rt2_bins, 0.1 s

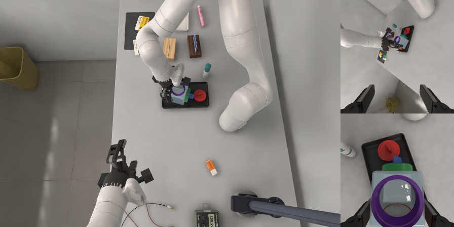R 318 -434 57, -26 5 -97, 18 98 0, 85. L 433 -123 263, -2 -79 -62, -33 58 -74, 85. Camera 296 -46 971, 3 -29 -96, -100 -9 0

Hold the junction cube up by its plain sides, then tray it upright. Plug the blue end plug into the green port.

0 128 128 128 128 128 128 1 128 128 128 128 128 128 0
